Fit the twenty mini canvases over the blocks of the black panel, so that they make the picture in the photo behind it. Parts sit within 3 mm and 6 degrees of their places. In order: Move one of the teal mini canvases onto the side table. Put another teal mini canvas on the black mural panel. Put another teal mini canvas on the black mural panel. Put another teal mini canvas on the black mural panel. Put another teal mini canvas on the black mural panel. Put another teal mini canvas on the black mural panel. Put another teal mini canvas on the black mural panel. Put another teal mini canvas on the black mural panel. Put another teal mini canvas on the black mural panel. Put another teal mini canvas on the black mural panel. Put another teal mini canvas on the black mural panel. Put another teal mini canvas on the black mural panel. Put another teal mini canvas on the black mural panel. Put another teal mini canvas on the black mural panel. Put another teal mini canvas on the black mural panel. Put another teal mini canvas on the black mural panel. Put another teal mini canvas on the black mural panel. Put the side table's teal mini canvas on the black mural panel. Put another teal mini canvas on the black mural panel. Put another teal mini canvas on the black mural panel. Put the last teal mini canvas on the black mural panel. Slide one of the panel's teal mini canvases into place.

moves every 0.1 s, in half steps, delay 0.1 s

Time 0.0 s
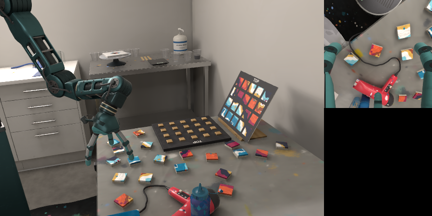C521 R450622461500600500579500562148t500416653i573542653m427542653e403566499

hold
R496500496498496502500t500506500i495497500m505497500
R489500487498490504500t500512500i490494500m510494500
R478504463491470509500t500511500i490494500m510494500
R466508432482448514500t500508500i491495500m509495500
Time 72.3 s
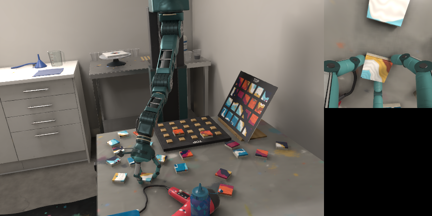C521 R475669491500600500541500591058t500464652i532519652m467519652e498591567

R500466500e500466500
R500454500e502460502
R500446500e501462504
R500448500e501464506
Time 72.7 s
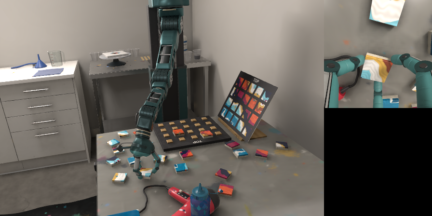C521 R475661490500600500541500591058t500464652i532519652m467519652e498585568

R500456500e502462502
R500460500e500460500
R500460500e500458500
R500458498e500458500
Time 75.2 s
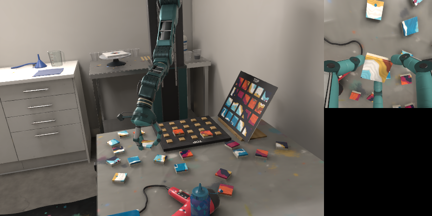C521 R479632495500600500547500588058t500464652i532519652m467519652e503561576

R577528600500542500500
R577528598500542500500
R575530597502542500500
R575530599502542500500
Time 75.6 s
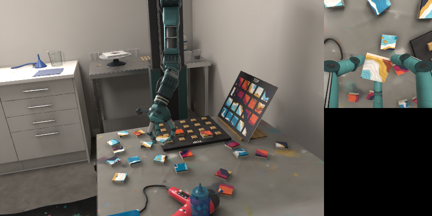C521 R496638517500600499573501569058t500464652i532519652m467519652e512574595

R577530600502542500500
R577528600502542498500i492497498m509495497
R577528598502540498500
R575530597502540498500
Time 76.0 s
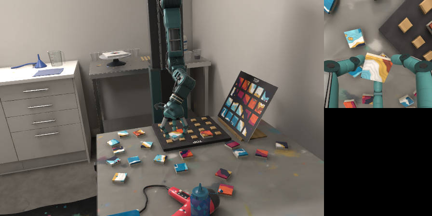C521 R511644538499600500590501544058t500464652i532519652m467519652e517579610

R577530598502542498500
R577530598500542498500
R573526591500538498500
R562524581502534498500
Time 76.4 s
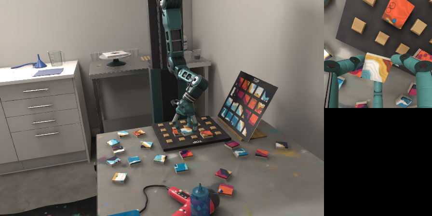C521 R527649558499600499599501516058t500464652i533519652m467519652e518581621

R544518557502524498500
R527512531502514498500
R512504510
hold
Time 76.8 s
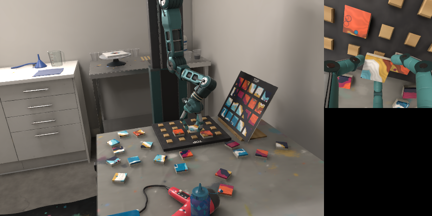C521 R536653570499600499600501498058t500464652i533519652m467519652e518581624

R502500500502500498500
hold
R500502500
R500516500500498500500
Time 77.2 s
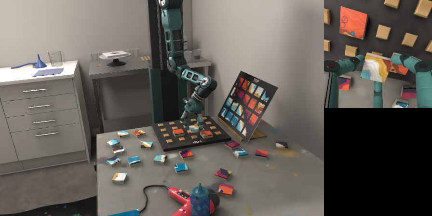C521 R537653571500600500600500497058t500464652i533519652m467519652e518581624

R500530500500496500500
R500538500
R500538500
R500532500
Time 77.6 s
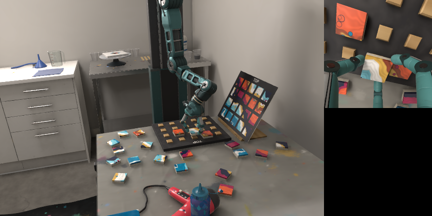C521 R537658571500600501600500499058t500464652i533519652m467519652e519581623

R500524500
R500518500
R500512500m508496498
R500506500
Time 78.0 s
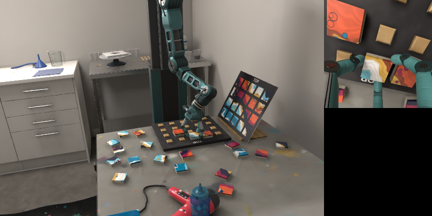C521 R537664571500600501600500499058t500464652i533519652m467519652e520581621

R500502500
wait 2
R500500500t500503499i496498499m504498499
Rt500501500i499500500m501500500
Rt500499500i501500500m499500500
R500498500t500498500i501501500m499501500
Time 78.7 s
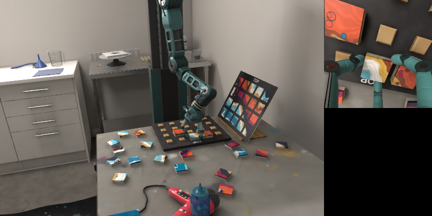C521 R537665571500600500600500499059t500463652i533519652m467519652e520581621

Rt500498500i502501500m498501500
R500496500t500497500i502501500m498501500
R500490500t500496500i503502500m497502500
R500482500t500496500
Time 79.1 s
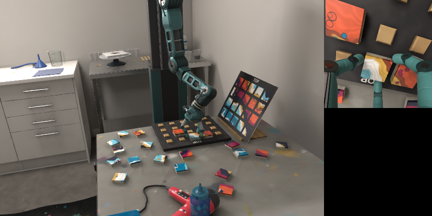C521 R537664571500600501600500499065t500460652i535520652m465520652e520581621

R500468500
R500458500
R500458500
R500466500
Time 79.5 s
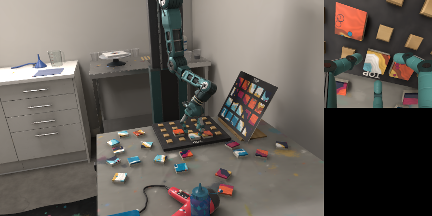C521 R537657571500600500600500499069t500457652i537522652m463521652e519581623

R500480500500500502500m499501501
hold
R500500500
hold
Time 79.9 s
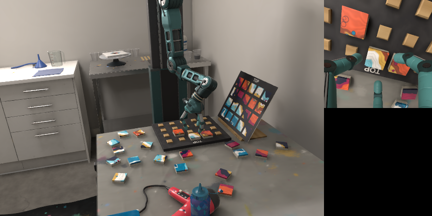C521 R537654571499600500600501499071t500457652i537522652m462522653e518581624

B501500500
B509500500
B524500500
B540500500
B550500500
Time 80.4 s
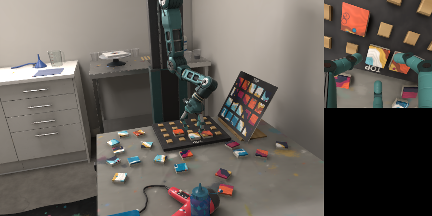C521 R537653568499600500600501499071t500457652i537522652m462522653e519581620

B553500499
B547500499
B533500500
B516500500
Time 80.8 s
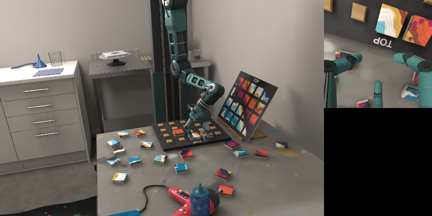C521 R541654546499600501600501499071t500457652i537522652m462522653e523581600

hold
hold
hold
hold
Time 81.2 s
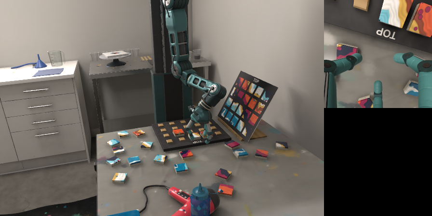C521 R542653543499600500600501499071t500457652i537522652m462522653e524581596

hold
hold
hold
hold
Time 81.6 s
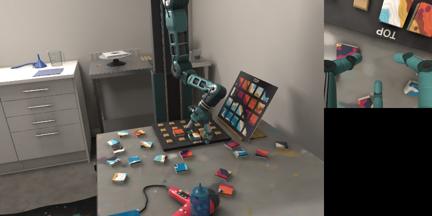C521 R542654542499600500600501499071t500457652i537522652m462522653e524581596

hold
hold
R507498497500506500500
R515494497497516495500
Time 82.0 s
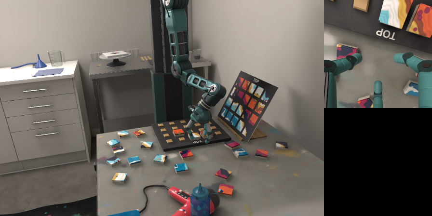C521 R542654543499600500600501499071t500457652i537522652m462522653e524581596

R531482498483532481500
R547472500472546466500
R560468503469562458500
R569470503476574455500
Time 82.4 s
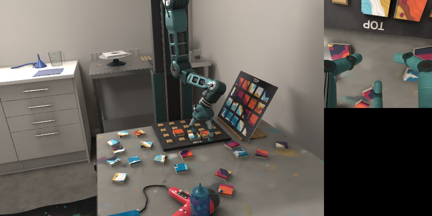C521 R548650542510599489597487479071t500457652i537522652m462522653e522582599

R571474501486582455500
R571478499498586457500
R572482495511588463500
R574486493522588469500
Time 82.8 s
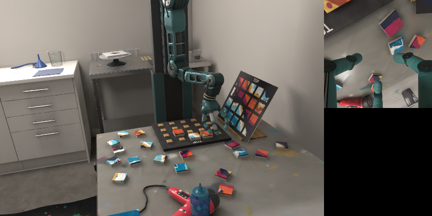C521 R563645542526590466563457435071t500457652i537522652m462522653e519582603

R579490490534586482500
R584494487544582492500
R591498478550576505500
R594500475554572514500
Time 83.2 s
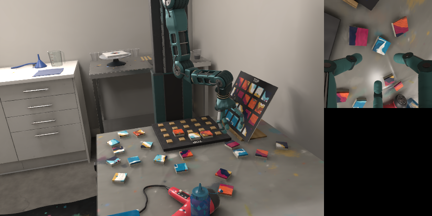C521 R578642541519594471507469405071t500457652i537522652m462522653e528581592

R597494469546576513500
R596490467533586510500
R588484465517592505500
R576480463506594501500
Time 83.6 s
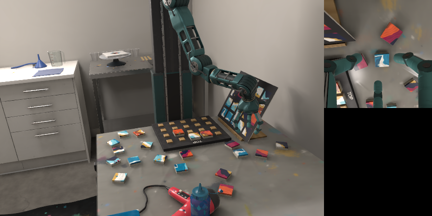C521 R598642535501600497455498411071t500457652i537522652m462522653e547571571

R560482462500590498500
R545484464498582498500
R529490473498558498500
R515494484498534498500
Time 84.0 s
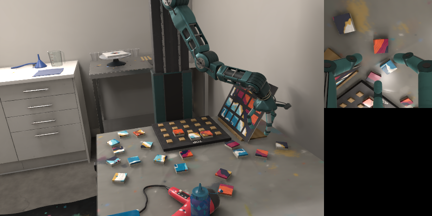C521 R611638528499600500411500454071t500457652i537522652m462522653e552567567

R503498494498514500500
hold
hold
hold
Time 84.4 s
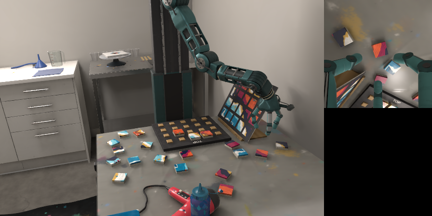C521 R613637526500600500405500469071t500457652i537522652m462522653e552568568

hold
R500508500e500508500
R500524500e500524500
R500540500e500538500
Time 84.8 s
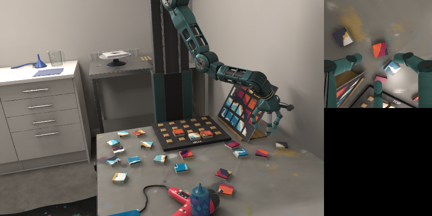C521 R613639526500600500405500469071t500457652i537522652m462522653e551568568

R500552500e500544498
R500554500e500544498
R500550500e500544498
R500544498e500544500
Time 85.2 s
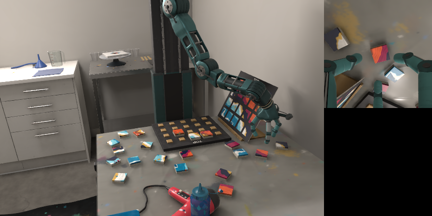C521 R613649526500600500405500468071t500457652i537522652m462522653e552576568

R500538500e498546500
R500526500e497544504
R500512500
hold
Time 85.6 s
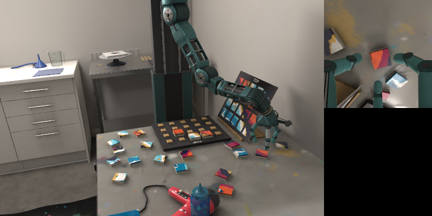C521 R613656526500600500405500468071t500457652i537522652m462522653e551586568

hold
hold
R500500500
R498506500
R493526503500498500500
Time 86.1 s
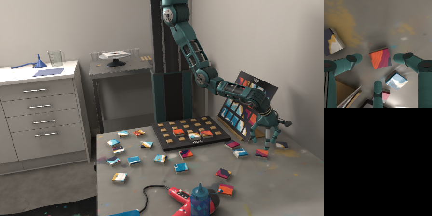C521 R613656526500600500405500468071t500457652i537522652m462522653e551586568

R491546504500496500500
R493554503
R498548500
R500534500
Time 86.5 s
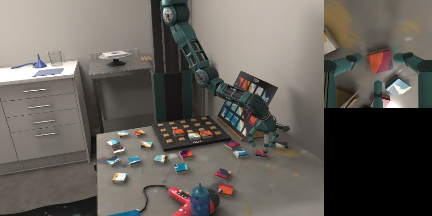C521 R611664527500600500406500467071t500457652i537522652m462522653e552585567

R500522500
hold
hold
hold
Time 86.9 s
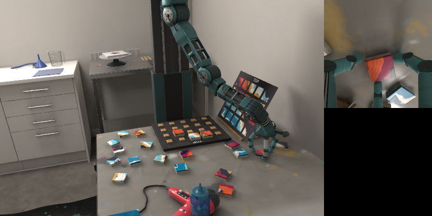C521 R611669527500600500406500467071t500457652i537522652m462522653e554583565

hold
Rt500503501i497498501m504498500
Rt500504501i496498501m505497500
R500498500t500505500i496498500
Rt500506500i495497500m505497500
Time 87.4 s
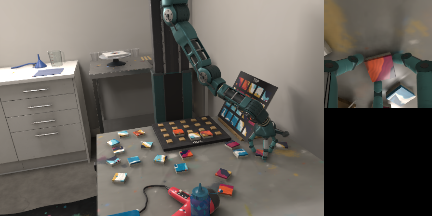C521 R612669527500600500406500467064t500460653i535520653m465520653e554584565

Rt500503499i496498499m504498499
R500498500t500506499i492495498m508496498
R500486500t500507498i491495497m509495497
R500472500
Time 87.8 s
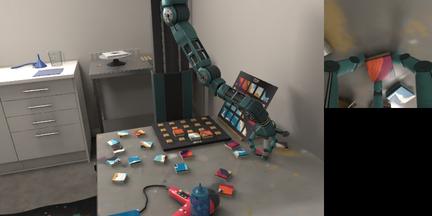C521 R612668527500600500406500467059t500462653i532519652m467519652e554584565

R498452502500498500500
R498440502500494500500
R491444506500480500500
R484456511500460500500
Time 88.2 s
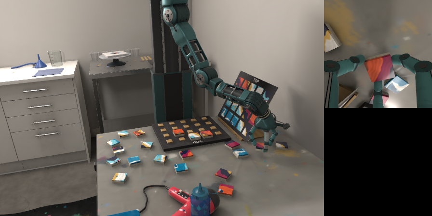C521 R611658527500600499407500464058t500463652i532518652m468519652e551587568

R474476520498434500500
R467488524496416499500
R460492529487410495500
R458490531477412492500
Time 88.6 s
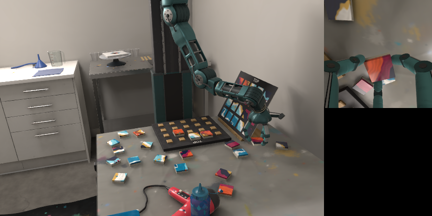C521 R606653531502600497435499424058t500463652i532518652m468519652e549587568

R455488532468416488500
R455484532458420486500
R457484533448426482500
R462484532442428481500
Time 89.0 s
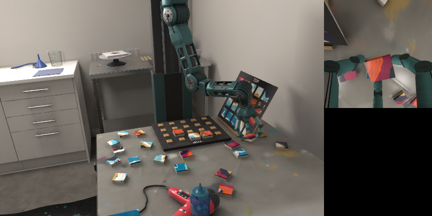C521 R597650537519595476487479403058t500463652i532518652m468519652e540595579

R462488528445424490500
R465490526447420502500
R467494522453418514500
R469498523457418525500
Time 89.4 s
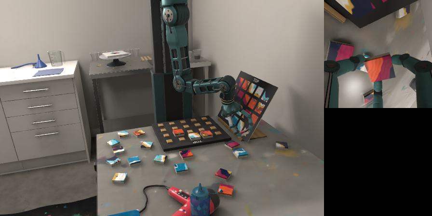C521 R590648542542581459534444425058t500462652i532518652m468519652e525600596

R467500522462416532500
R467500524465416536500i493495498m507495498
R463500526468416539500
R462502528470416539500
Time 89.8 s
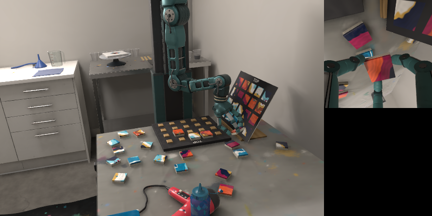C521 R583647547547581465579443475058t500462652i532518652m468519652e518600603

R458504529478416543500
R453506532485418546500i493495498m507495498
R444508538493420552500i493495498m507495498
R432514548500424555500i493495498m507495498
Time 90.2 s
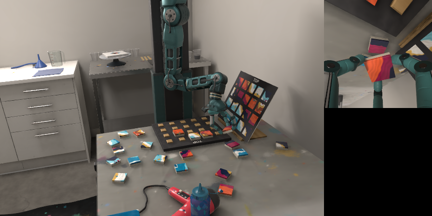C521 R573649554538590479589471534058t500463652i532518652m468519652e513600607

R418516560508432554500i493495498m507495498
R403518572513440549500i493495498m507494498
R394514578513450539500i493495498m507494498
R392510580511460527500i493495498m506494498
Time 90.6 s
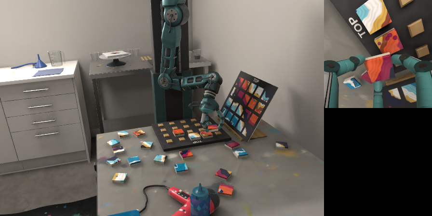C521 R555652567508600496569497572058t500463652i532518652m468519652e504599609

R396504576508470514500i493495498m506494498
R408502566503480505500i493495498m506494498
R435500545502488500500i493495498m506494498
R465500524500494500500i493495498m506494498
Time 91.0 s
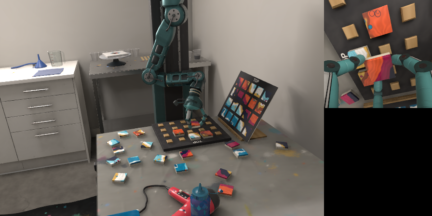C521 R534653582500600500554500584058t500463652i532518652m468519652e482592612

R488500510i493495498m506494498
Ri493495498m506494498
R502500500502500500500i493494498m506494498
Ri493494498m506494498
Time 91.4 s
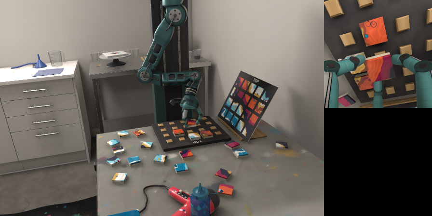C521 R531653584500600500553500585058t500463652i532518652m468519652e476589609

Ri493494498m506494498
R500502502i494494498m506494498
R499516504i494494498m506494498
R499530506i494494498m506494498
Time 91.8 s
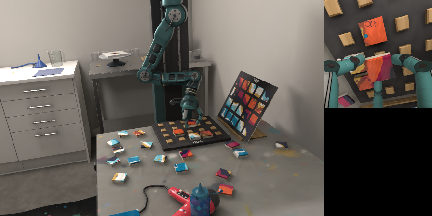C521 R531653584500600501552500585058t500463652i532518652m468519652e476589609

R499538504i494494498m506494498
R500538502t500507498i494494498m506494498
R500532500500502500500i494494498m506494498
R500524500i494494498m506494498
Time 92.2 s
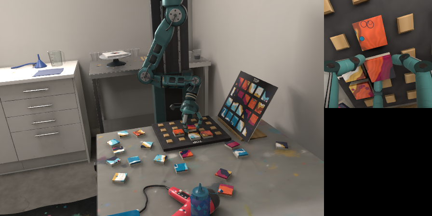C521 R531661585499600501553500585058t500463652i532518652m467519652e477589607

R500518500i494494498m506494498
R500512500i494494498m506494498
R500506500i494494498m506494498
R500502500i494494498m506494498
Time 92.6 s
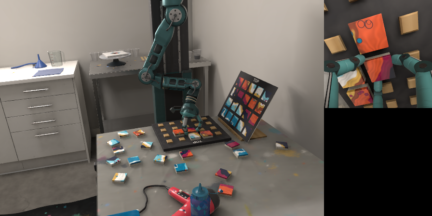C521 R531664585500600501553500585058t500463652i532519652m467519652e478590607

Ri494494498m506494498
Ri494494498m506494498
Rt500505499i495496499m505495499
Rt500502500i498499500m502498500
R500498500t500499500i501500500m499500500
Rt500499500i501501500m499501500
R500498500t500498500i501501500m498501500
